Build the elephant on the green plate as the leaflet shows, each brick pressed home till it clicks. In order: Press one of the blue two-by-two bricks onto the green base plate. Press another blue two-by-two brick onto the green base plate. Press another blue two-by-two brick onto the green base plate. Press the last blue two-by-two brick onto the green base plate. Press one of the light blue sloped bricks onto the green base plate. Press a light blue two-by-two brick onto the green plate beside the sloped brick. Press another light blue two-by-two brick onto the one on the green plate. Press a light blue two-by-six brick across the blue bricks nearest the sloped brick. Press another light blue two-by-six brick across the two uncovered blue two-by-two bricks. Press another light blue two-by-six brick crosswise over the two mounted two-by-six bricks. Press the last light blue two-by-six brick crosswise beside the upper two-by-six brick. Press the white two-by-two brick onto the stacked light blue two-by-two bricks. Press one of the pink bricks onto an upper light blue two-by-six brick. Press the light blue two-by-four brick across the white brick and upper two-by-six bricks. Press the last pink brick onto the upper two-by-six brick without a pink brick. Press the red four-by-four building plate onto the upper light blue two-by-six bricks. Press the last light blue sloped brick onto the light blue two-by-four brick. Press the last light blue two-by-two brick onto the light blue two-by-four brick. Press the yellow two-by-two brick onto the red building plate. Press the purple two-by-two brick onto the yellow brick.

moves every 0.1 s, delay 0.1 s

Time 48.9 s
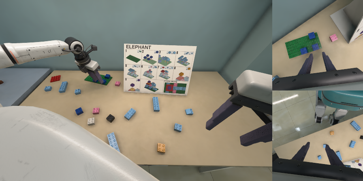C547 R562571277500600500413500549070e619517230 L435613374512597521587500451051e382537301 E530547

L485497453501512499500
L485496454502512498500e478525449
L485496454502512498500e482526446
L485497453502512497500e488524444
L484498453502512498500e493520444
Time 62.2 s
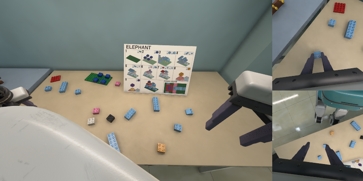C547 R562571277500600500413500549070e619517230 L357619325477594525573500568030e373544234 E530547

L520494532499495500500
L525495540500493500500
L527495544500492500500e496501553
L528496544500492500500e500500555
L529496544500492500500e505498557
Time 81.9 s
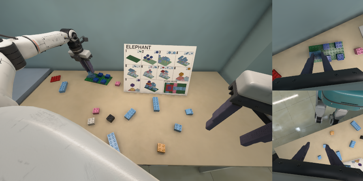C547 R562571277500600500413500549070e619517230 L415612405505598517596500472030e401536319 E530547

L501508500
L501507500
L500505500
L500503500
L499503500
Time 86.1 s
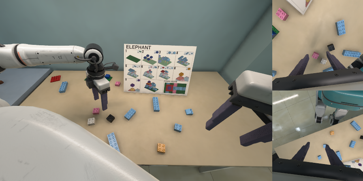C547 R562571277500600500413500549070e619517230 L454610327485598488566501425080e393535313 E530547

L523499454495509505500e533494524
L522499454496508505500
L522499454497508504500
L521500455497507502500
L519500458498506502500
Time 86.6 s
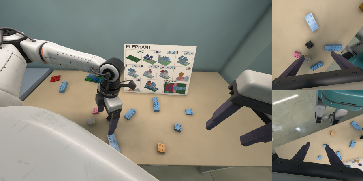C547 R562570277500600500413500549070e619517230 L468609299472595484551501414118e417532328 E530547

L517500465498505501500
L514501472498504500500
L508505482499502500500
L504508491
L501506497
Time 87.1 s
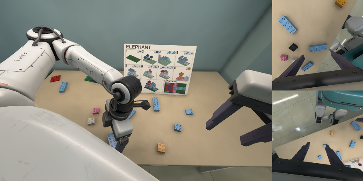C547 R562570277500600500413500549070e619517230 L474610284469594485545500411118e432533333 E530547

hold
L500500501500501499500
hold
L500500500500500500500
L500502500500500500491e501498500
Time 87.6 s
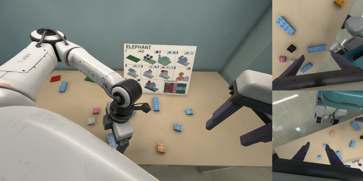C547 R562570277500600500413500549070e619517230 L475611284470594485544500410118e433534333 E530547

L500511501e503502500
L500520502
L500523501
L500520501
L501514500
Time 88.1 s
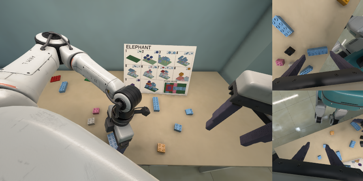C547 R562571277500600500413500549070e619517230 L475620284469594485544500410109e434539333 E530547

L500508500
L500504500
L500501500500500500460
L500500500500500500460
L500500500500500500460
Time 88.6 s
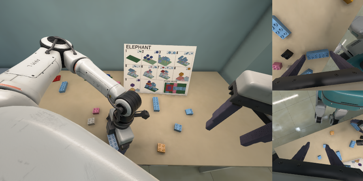C547 R562571277500600500413500549070e619517230 L475623284469594485544500410109e434540333 E530547

hold
L500500500500500500460
L500500500500500500490
L500500500500500500490
L500500500500500500490
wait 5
L500493500
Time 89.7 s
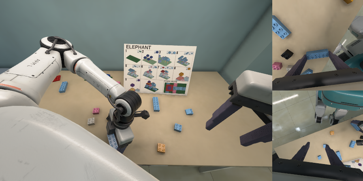C547 R562571277500600500413500549070e619517230 L475623284469594485544500410094e434540333 E530547

L500486501
L498484505
L495486512500502500500
L490489522500504500500
L486492532500505501500
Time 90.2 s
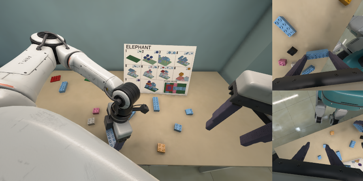C547 R562571277500600500413500549070e619517230 L473616290470594486542500409094e427536332 E530547

L483493540500506501500
L481493546500508500500
L480493547500509500500
L480494548501509501500e476494489
L481495548501509501500e483493491
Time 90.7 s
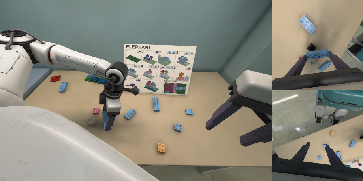C547 R562571277500600500413500549070e619517230 L463612311468594489530499405094e413534327 E530547

L481496548501509501500e483497491
L480498548501510500500e487499492
L480498548501510500500
L480498548501510500500
L480500548501510501500
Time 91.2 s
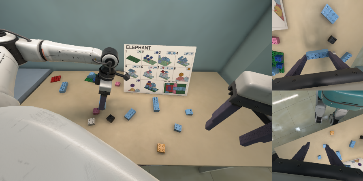C547 R562571277500600500413500549070e619517230 L451611340466594495511499401094e403532321 E530547

L481500548501510500500
L481500548501510500500
L481499548501510500500
L481498548501510500500
L482498549501510500500
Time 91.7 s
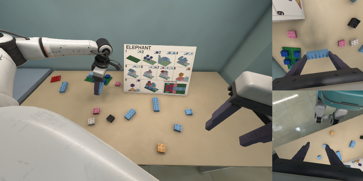C547 R562571277500600500413500549070e619517230 L441611363466594501495499400094e403533321 E530547

L482497549501510500500
L482497549501509500500
L482496547501508500500e515495508
L484496543501508500500e516498509
L487496539501507500500e517501509
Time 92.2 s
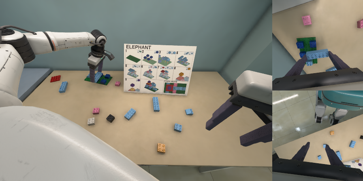C547 R562570277500600500413500549070e619516230 L430608389467594506479499402094e408531324 E530547

L490500531501505500500
L493503523501503500500
L497507513501502500500
L499511504
L500508500
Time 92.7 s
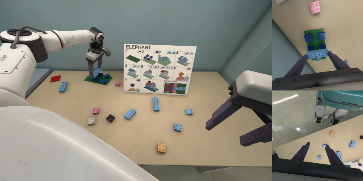C547 R562571277500600500413500549070e619517230 L425611401468594509472500404094e416534328 E530547

hold
L501500500
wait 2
L503502500499500499500
L505504499499501497500
L503506499
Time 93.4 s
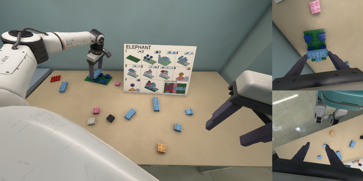C547 R562571277500600500413500549070e619517230 L426612401469595509472499404094e416534328 E530547

L501506499499500499500
L500504500
L499503501500500500500
L498502501
L498502500
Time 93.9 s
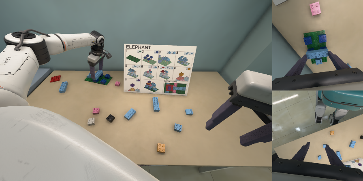C547 R562571277500600500413500549070e619517230 L427614401470595508472499404094e417535328 E530547

L499502500
L500503500
L500507500
L500511500
L500515500
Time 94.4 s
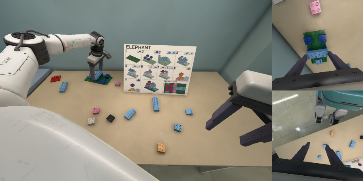C547 R562571277500600500413500549070e619517230 L426615401470595509472500404094e416536329 E530547

L500519500
hold
L500520500
hold
hold
L500508500
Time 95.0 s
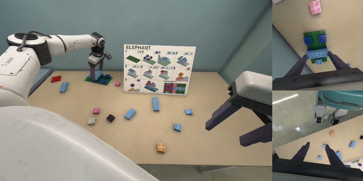C547 R562571278500600501413499549070e619517231 L426615402469595509472500404094e417536330 E530547

L500499500498500498500
L501497499
hold
L501499500
L499502501
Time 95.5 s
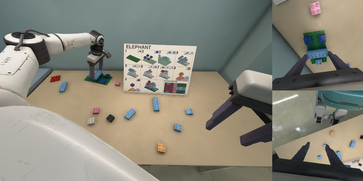C547 R562571277500600500413500549070e619517230 L427614401471595507472499404094e417535328 E530547

L498503500
L498502500
L499502500
L499503500500500500500
L500507500
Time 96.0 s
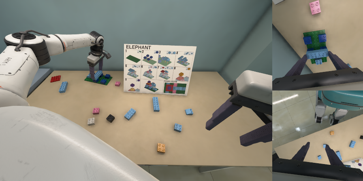C547 R562571277500600500413500549070e619517230 L426615401471595508472499404094e416536328 E530547

L500512500
L500517500
L500521500
L500519500
hold
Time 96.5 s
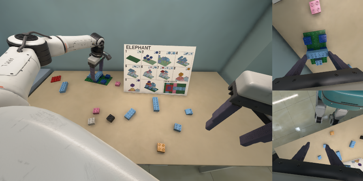C547 R562571278500600501413499549070e619517231 L426616402470595508472500404095e417537330 E530547

hold
hold
L500508500499500499500
L500500500500500500510
L500499500
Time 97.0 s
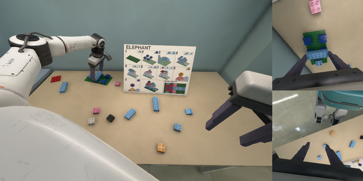C547 R562571277500600500413500549070e619517230 L426617401469595508472499404094e417536329 E530547

L500498500
hold
hold
hold
L500494500
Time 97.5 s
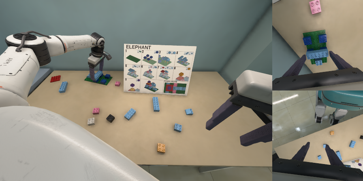C547 R562571277500600500413500549070e619517230 L426616401470595508472500404105e417536328 E530547

L500487498
L501486492
L501489484499501499500
L501492472499501498500
L503493461499502496500
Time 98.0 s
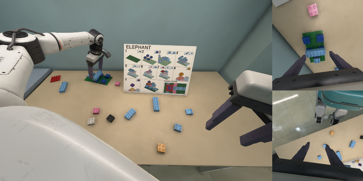C547 R562571277500600500413500549070e619517230 L427611398470595508471499404105e412534326 E530547

L503494453498502493500
L503496449496502491500
L504497448495503489500
L504498446495503488500
L503499446494503486500
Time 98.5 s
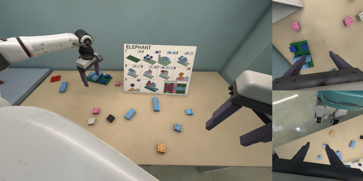C547 R562571277500600500413500549070e619517230 L429608370486599505466500406105e388535307 E530547

L503500446493503485460
L504501446493503485460
L504502446493503485460e477514455
L503502446492502485500e481517455
L503502446492502485460e484518452
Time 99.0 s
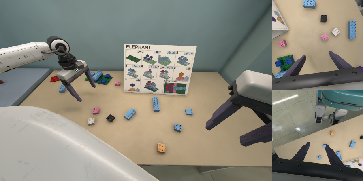C547 R562570277500600500413500549070e619516230 L431607341513599495461501408086e374541283 E530547

L503502446493503485479
L503502445493503486500
L503501446493502487500
L503501447493502488500e499511451
L503501449495502491500e503509453
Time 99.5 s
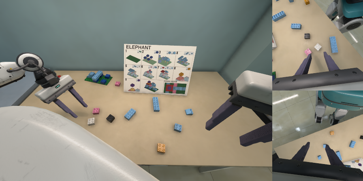C547 R562571277500600500413500549070e619517230 L432609314535592484458501409054e370548260 E530547

L502500453496502494500e505506455
L502500460497502496500e506502462
L502502468498502497500e506499469
L501505480e504496483
L500508491e501494494
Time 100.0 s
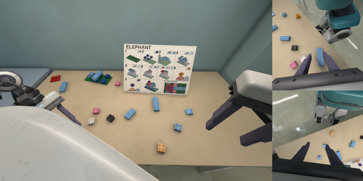C547 R562571277500600500413500549070e619517230 L434609291545587478455501411054e373550237 E530547

L500506498e499494500
Le499497500
hold
hold
L499509502500500500492e498493505
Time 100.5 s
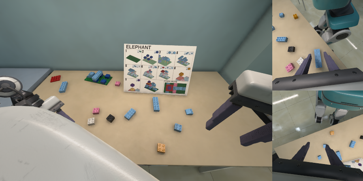C547 R562571277500600500413500549070e619517230 L434611288545586477455500411054e373548235 E530547

L499518503e496487508
L499521502
L500520501e497492507
L500516501e497490508
L500511501e498493507
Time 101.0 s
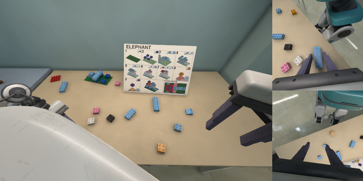C547 R562571277500600500413500549070e619517230 L434620289545586477454500411046e371544239 E530547

L500506500e499496503
L499502500500500501460
L500500500500500500460
L500500500500500500460
L500500500
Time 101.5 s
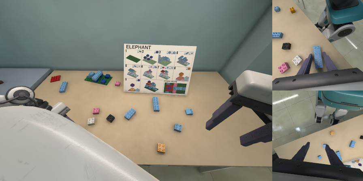C547 R562571277500600500413500549070e619517230 L434623289545586477454500411045e371542241 E530547

L500500500500500500460
L500500500500500500490
L500500500500500500490
L500499500500500500490
hold
L500500500
hold
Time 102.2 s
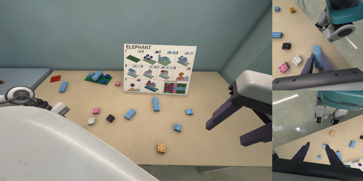C547 R562571277500600500413500549070e619517230 L434622289545586477455500411030e371542241 E530547

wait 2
L500493500
L500486501500499500500
L501484506500497500500
L502486512500495500500
L503489525500490500500e498504509
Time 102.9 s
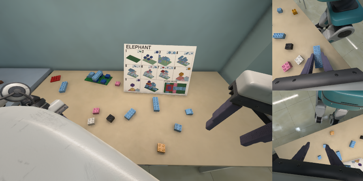C547 R562571277500600500413500549070e619517230 L434617291545587479457500410030e371541241 E530547

L503491537500485500500e498508517
L504492546500480499500e498506521
L504492552500477499500e498505523
L504492554500475500500e498503523
L504493554501473500500e499500521
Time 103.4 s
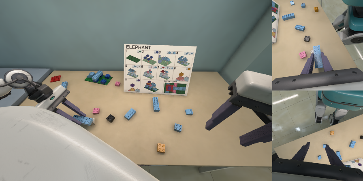C547 R562571277500600500413500549070e619517230 L436612314550586494490499401030e369544252 E530547

L504494554501472500500e500499522
L503495555501471500500e501499524
L502497555501471501500e502496528
L502499555501471501500e503496530
L503499554500472501500
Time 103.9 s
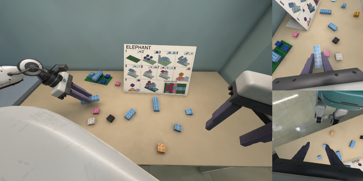C547 R562571277500600500413500549070e619517230 L437610341547587518537499407030e369542264 E530547

L503499554500472500500
L504499553501473500500
L505498553501474501500
L505498553501475501500
L505498551501476501500
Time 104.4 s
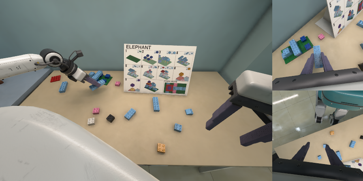C547 R562571277500600500413500549070e619517230 L439609370532587538578499437030e374539285 E530547

L505497547501479500500
L505497541501483500500
L504500532500487501500
L502503523500491501500
L501507513501495500500
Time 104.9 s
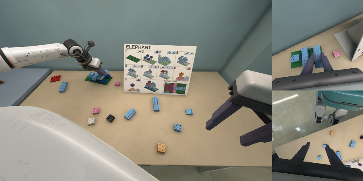C547 R562571277500600500413500549070e619517230 L442608394516587547595499468030e385537304 E530547

L500510504
L500508500
L500503499
hold
hold
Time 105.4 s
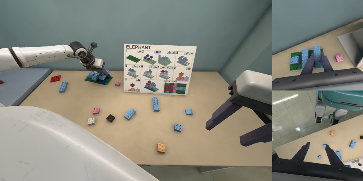C547 R562571277500600500413500549070e619517230 L442611397514586548596500472030e387537307 E530547

L500504500
L500508500500500501500
L500509500
L500507500
L500505500
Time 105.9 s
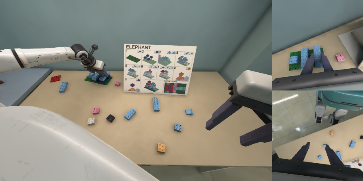C547 R562571277500600500413500549070e619517230 L442614397514587548596501472030e388538308 E530547

L500503500
L500502500
hold
L500502500
L499503500
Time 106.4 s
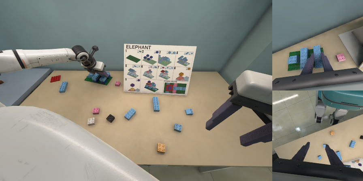C547 R562571277500600500413500549070e619517230 L442615397514587548596500472030e388538308 E530547

L499506500
L499510500
L499515500
L499518500
L499518499
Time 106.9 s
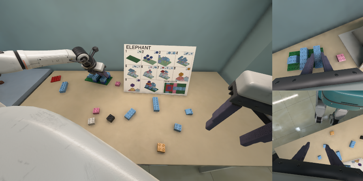C547 R562571278500600500413500549070e619517231 L442616398514586550596500472030e388538309 E530547

hold
hold
L499508500
L500501500499500500511
L500500500500500500500
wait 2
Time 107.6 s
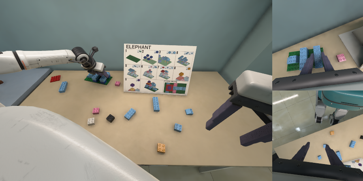C547 R562571277500600500413500549070e619517230 L442616397514586550596500472041e388538307 E530547

hold
hold
L500492500
L500485499
L501482494
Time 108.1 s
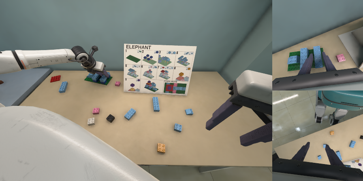C547 R562571277500600500413500549070e619517230 L442614398514586550596500472041e388538307 E530547

L503483487499500500500
L507483478498499500500
L515485470497499501500
L526489466496499501500
Re500501500 L534494466494498501500e509495511
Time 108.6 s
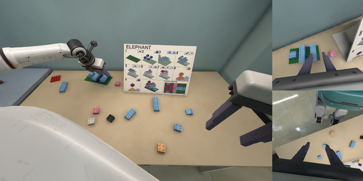C547 R562571277500600500413500549070e619517230 L448605386513587547596500473041e385537303 E530547

L540499469493498502500
L543501472492498502500
L544505473490497502500
L545504475490497502513
L546504476490497502500e541492530
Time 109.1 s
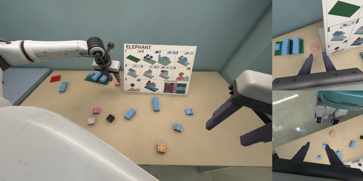C547 R562570277500600500413500549070e619517230 L473605369508594533598500478041e399534318 E530547

L546505477490496502500e545490528
L546504477490496502500e547494525
L546504477490496502500e547499521
L546504477490496501500e547499517
L545504477490496501500
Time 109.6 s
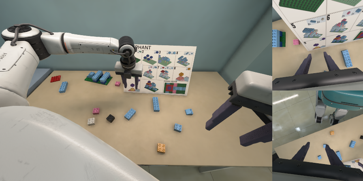C547 R562571277500600500413500549070e619517230 L498607357502599515599500486054e424531331 E530547

L546503477491495500500
L546504477492495500500
L544504478494496500500
L541503479496496500500
L534502482497496500500
